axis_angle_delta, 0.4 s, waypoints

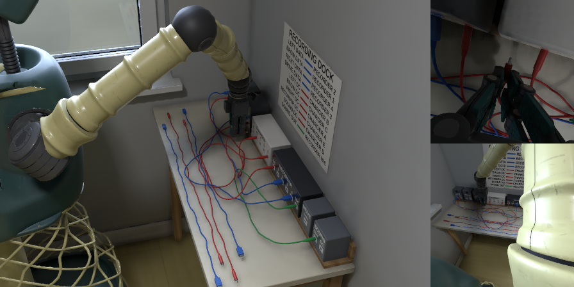R 756 2 825, 0 0 -100, -14 -99 0, 8. Base. Camera 76 -1418 1904, 31 75 -59, 92 -38 0

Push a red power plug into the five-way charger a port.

position: 1.0 -0.1 -0.5; rotation: 0.02 0.03 1.00 0.5; gripper: 0.0
base: 0.0 0.0 0.0
